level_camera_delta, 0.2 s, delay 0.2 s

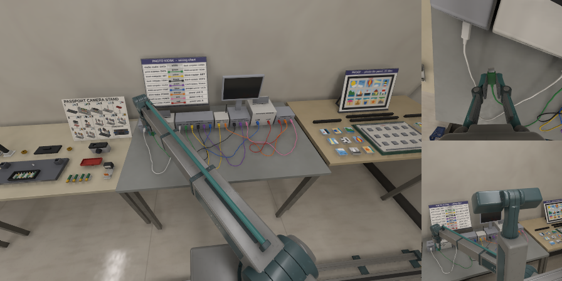R -374 730 752, 0 100 0, 90 0 44, 16. Base. Camera 1659, 0 73 68, 100 0 0

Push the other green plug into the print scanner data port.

R545508544504540501484 B500500500
